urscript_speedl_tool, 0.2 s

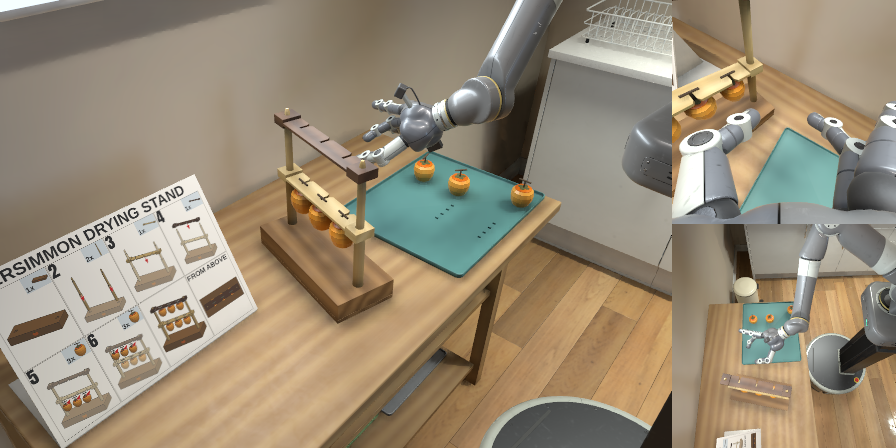R 74 588 1107, -80 53 29, 26 -13 96, 65, tips 0 -45 175, 30 125 157, 0 43 178, -30 123 159. Camera 1622, 0 58 81, 100 -1 0

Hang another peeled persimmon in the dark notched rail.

speedl(in_tool([0.003, 0.133, 0.008, -0.57, -0.12, 0.43]), a=5)
rq_move(146)
set_thumb([0.000, 0.000, 0.000])
set_index([0.000, 0.000, 0.000])
set_middle([0.000, 0.000, 0.000])
set_ring([0.000, 0.000, 0.000])
